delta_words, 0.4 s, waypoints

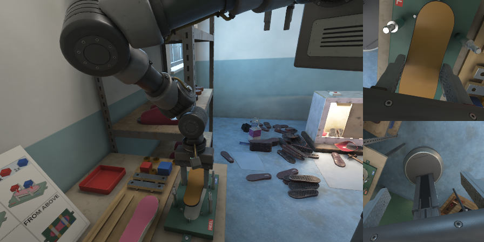R 383 -49 800, 0 100 0, 88 0 48, 110. L 22 401 452, 0 100 -1, -97 0 25, 56. Base. Camera 488, -2 38 92, 100 6 0

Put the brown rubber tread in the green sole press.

R left 1 near 2 L down 23 near 1 tipaway 0 close 6 B500500500
